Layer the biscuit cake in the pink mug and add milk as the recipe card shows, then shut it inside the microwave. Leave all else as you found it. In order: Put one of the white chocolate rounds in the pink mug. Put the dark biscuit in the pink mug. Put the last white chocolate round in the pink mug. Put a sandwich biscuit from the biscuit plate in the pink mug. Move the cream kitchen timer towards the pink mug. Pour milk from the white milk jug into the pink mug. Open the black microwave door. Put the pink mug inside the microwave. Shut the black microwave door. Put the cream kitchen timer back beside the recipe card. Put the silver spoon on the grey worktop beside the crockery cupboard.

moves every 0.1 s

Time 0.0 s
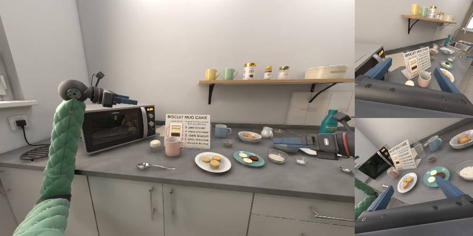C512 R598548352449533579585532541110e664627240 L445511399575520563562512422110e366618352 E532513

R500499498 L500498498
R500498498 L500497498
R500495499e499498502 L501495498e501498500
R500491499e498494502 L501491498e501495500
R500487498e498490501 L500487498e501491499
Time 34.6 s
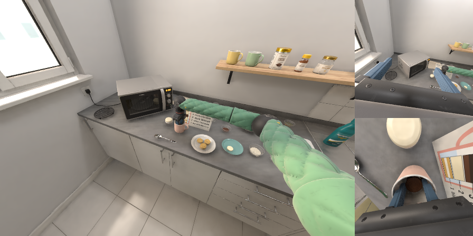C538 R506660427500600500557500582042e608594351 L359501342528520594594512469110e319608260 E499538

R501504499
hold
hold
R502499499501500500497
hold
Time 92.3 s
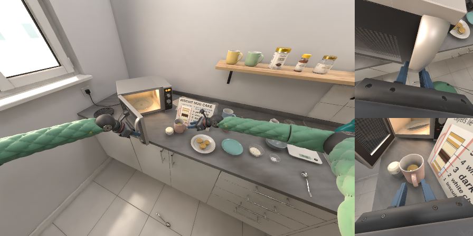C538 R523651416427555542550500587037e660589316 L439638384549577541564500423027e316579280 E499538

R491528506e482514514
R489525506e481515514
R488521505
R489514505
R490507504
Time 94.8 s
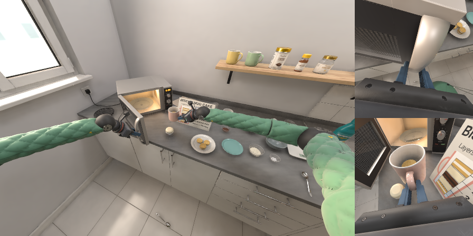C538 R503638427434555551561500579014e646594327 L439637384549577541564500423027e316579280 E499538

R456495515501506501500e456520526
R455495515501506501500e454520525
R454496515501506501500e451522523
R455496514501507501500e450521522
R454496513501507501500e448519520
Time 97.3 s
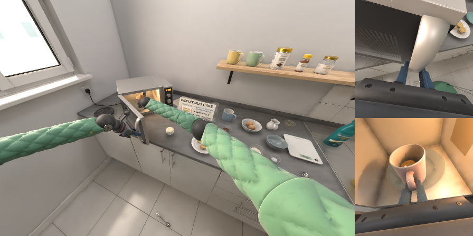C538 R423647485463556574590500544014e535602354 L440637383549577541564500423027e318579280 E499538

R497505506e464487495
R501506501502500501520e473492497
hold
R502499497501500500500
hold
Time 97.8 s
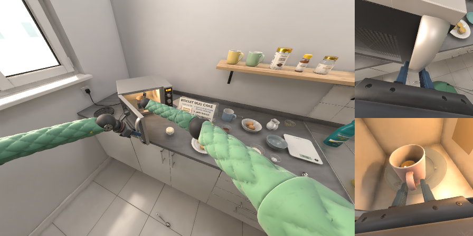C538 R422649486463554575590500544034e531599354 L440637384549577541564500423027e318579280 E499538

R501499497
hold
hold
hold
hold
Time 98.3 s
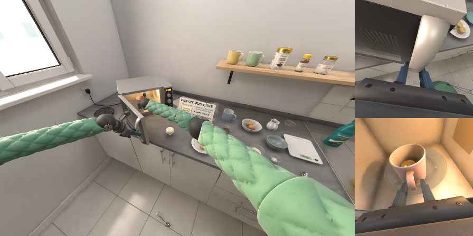C538 R422649486463554575590500544034e531599354 L440637384549577541564500423027e318579280 E499538

hold
R507497486
R514495472
R524495461
R527494457
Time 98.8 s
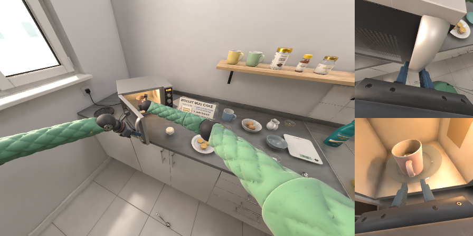C538 R428648475463554576590499544034e546604355 L440637384549577541564500423027e318579280 E499538

R535492458499499500500
R540489464498497499500
R547485475498496499500e552496501
R552483483498495499500e553488502 L502498499500499500500
R556482490497494498500 L511498507500495500500
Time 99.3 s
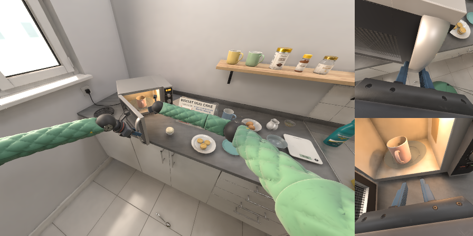C538 R450642461460557572587499549034e578606354 L440637384549577542565500424027e318579280 E499538

R556482493496494498500 L521498515500491500500
R557481495497494498500 L530498525500487500500e522517539
R557481495497494499500 L534498531500486500500
R556480495497494499500e545476495 L535498535500485500500
R557481495496494498500 L533498538501485500500
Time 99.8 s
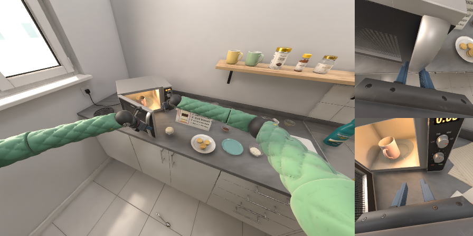C538 R478633458455561565582499558034e604597351 L455637399536577552582500443027e328587298 E499538

R556480494497493498500 L530498539501485500500
R557481494497493498500 L527498540500485500500e540517544
R557479495496494497500 L525498542500484500500e542515543
R556479496495494497507 L522498543500485500500e543513541
R556480496495494496500 L519498545501485500500e544512539
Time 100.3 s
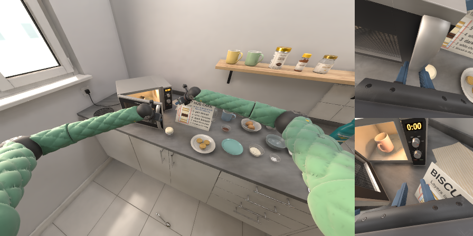C538 R503625456452567556576500565034e627584344 L466637419521577560594500467027e347596319 E499538

R556480497495494495514 L516498546501485500500e545509537
R556479498495495494500 L513498547500485500500e545508534
R555480498494495494508 L510498546500485500500e545506532
R553480498493495494500 L507498546500485500500e544503530
R551480499493495494504 L505498547501485500500
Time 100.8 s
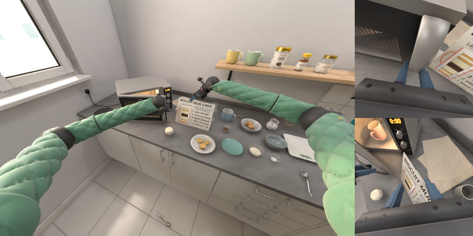C538 R534614455454577543568500573060e642573335 L473637446501577564600500499027e368599335 E499538

R542483500495496494500 L501498546501485500500
R532487499496497495500 L499498545501486500500
R517492499 L497498540500488500500
L496498532500490500500
L495498527501492500500
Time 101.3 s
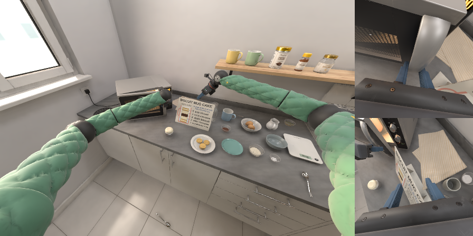C538 R546610455457582538566500575060e646569332 L472637467485577562597500523027e386598345 E499538

L495498523501493500500
L495498520501494500500
L496498517500495500500
L496498514500496500500
L496498512501496500500
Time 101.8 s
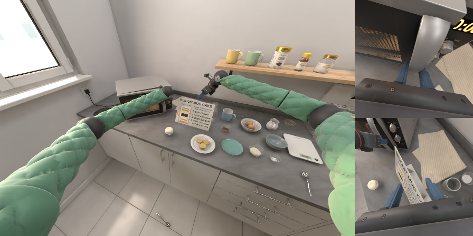C538 R546610455457582538566500575060e646569332 L470637477478577560594500534027e396596349 E499538

L496498511501497500500
L496498511501497500500
L496498512500497500500
L496498510500497500519
L498498505
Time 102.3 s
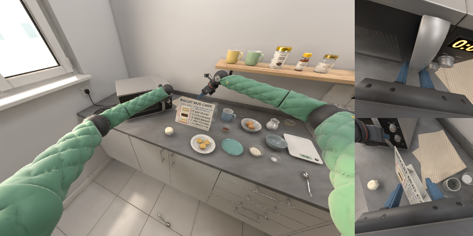C538 R546610455457582538566500575060e646569332 L468637483473577558591500542028e402595352 E499538

hold
hold
L500497497
L502491493
L505484487
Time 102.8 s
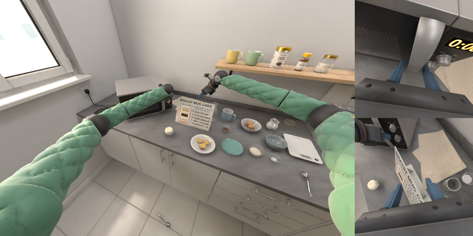C538 R546610455457582538566500575060e646569332 L469636483474577558591500541046e402594352 E499538

L506478483
L507475481
L507474480
L509473478
L509472477
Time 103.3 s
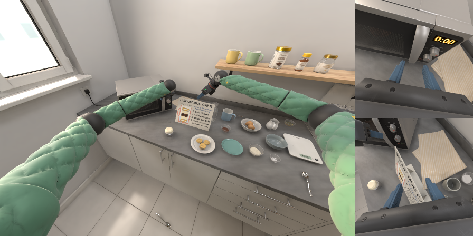C538 R546610455457582538566500575060e647569332 L474623472474577559591500540046e397591351 E499538

L510470475500499500500
L508474478
L506480483
L503488490500500500500
hold
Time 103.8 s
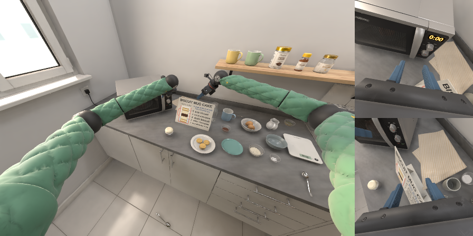C538 R546610455457582538566500575060e646569332 L477613464474577559591500541046e395588351 E499538

hold
hold
hold
hold
L498498499
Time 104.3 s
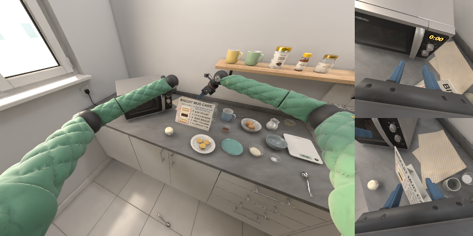C538 R546610455457582538566500575060e646569332 L477613464474577559591500541046e395588351 E499538

R498497499
L498498499
hold
hold
hold
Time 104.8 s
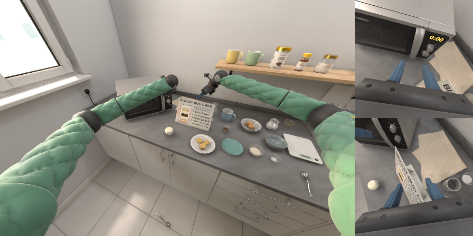C538 R545610455457582538566500575060e646569332 L477613464474577559591500541046e395588351 E499538

L501503490497504496504
L502509482494508491509
L501514476492510489500e485514490
L501516473491512489506
L503518469492514490500
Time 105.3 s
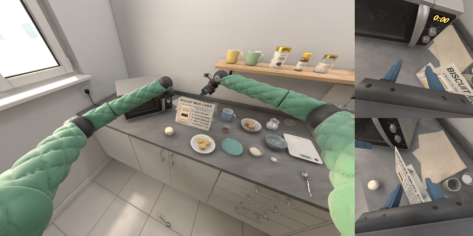C538 R545610455457582538566500575060e646569332 L478619456492585553595491529061e386593347 E499538

L504523464492515492508
L503528457493516497500
L503530453495517501507
L503530452498517505500
L503530451500517507504
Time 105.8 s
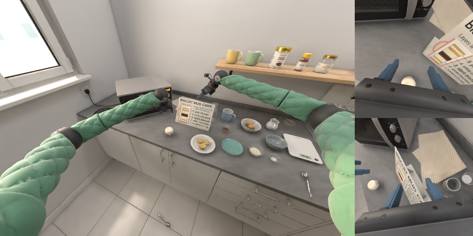C538 R546610455457582538566500575060e647569332 L480633435508590544600490502076e374601337 E499538

L503528449502517507500
L502525449503517506500
L503521452504516504500
L503518458504515502500
L501516472503510500500
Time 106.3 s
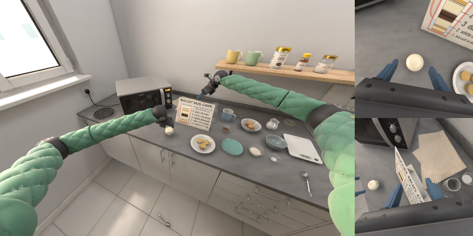C538 R546610455457582538566500575060e647569333 L482647409514587547596501470080e363607328 E499538

L501516484502506499500
L500509494
L500503497
hold
hold
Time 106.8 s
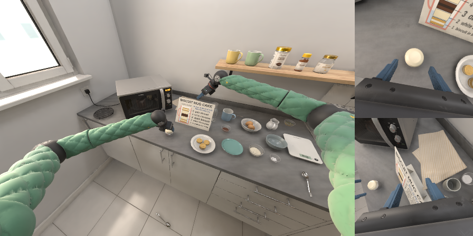C538 R546610456457582538566500575060e646569333 L483650407516587547595500468080e361609324 E499538

L501508504
L503517509e511506505
L504525513e514509506
L504526516e515510506
L503525514
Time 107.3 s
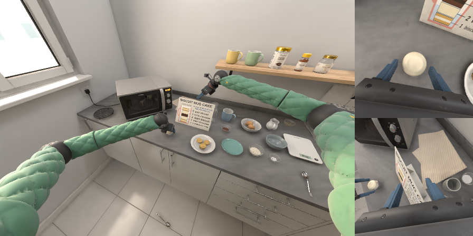C538 R546610456457582538566500575060e646569333 L485661413516587547595500468080e365612326 E499538

L503520511
L502516507
L502512505
L501506503
hold
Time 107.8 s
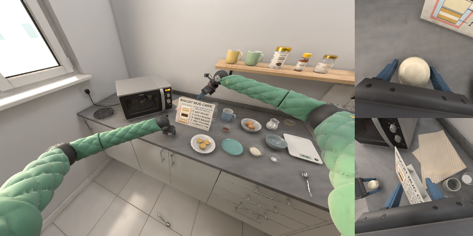C538 R546610455457582538566500575060e646569333 L486668417516587547595500468080e368616326 E499538

L499499499
L499499499500500500460
L499499499500500500460
L500498499500500500460
L500498498500500500460
